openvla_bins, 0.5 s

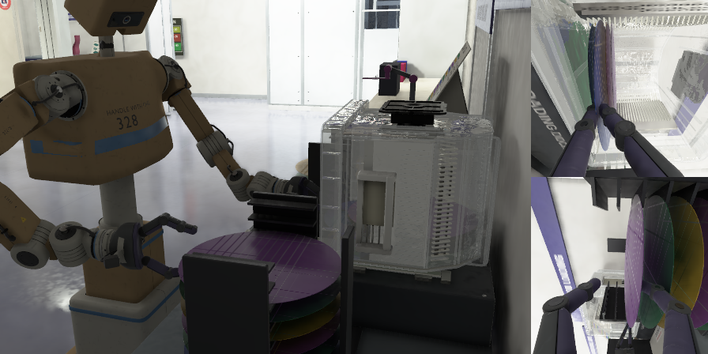R -140 132 994, 99 1 -12, 2 96 29, 54, tips 0 -36 146, 0 35 147. L 184 56 1367, 83 12 -54, -4 -96 -26, 0, tips 0 -23 143, 0 -34 158. Base. Camera 1455, -2 -96 -29

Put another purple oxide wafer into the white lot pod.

128 128 128 128 128 128 111 128 128 128 128 128 128 128 128 128 129 128 129 225 128 229 164 128 49 138 128 128 128
